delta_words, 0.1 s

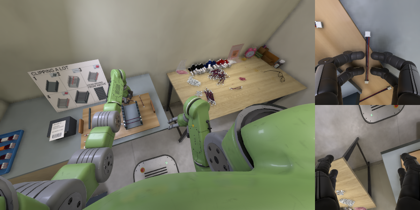R 148 595 228, 0 100 10, -100 0 3, 126, tips 18 -79 144, 18 78 144, -18 78 144, -18 -78 144. L -240 701 488, 0 100 0, 28 0 96, 11, tips 18 13 130, 18 -13 131, -18 -13 131, -18 14 131. Base. Camera 708, 0 85 53, 100 0 0

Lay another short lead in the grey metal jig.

R right 0t500500500i500500500m500500500r500500500 L down 1 open 1t500499500i500500499m500500499r500500500 B500500500
